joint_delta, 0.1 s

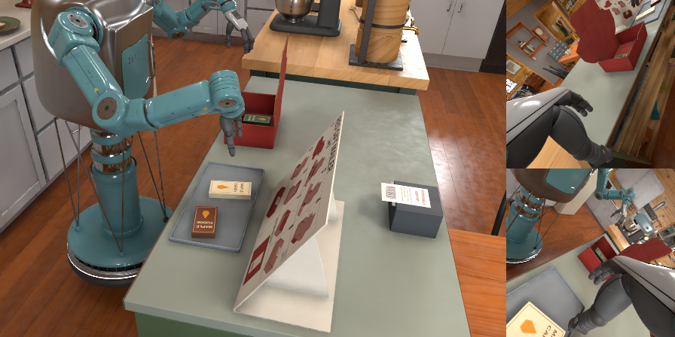R joints 65 40 -26 71 88 -104 -82, 549 -308 125, 14 3 -99, -15 99 1, 78, tips 15 0 125, 21 93 125, 4 93 125. L joints 6 52 29 131 73 -94 -2, 392 370 142, 0 0 -100, -90 43 0, 75, tips 15 -2 124, 21 -92 126, 4 -92 125. Torso joints 261. Base. Camera 796 -1318 739, -15 82 -56, 98 21 4

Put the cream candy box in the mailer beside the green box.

R514518499413490487410499t500500500i500500500m500500500 Lm500500500
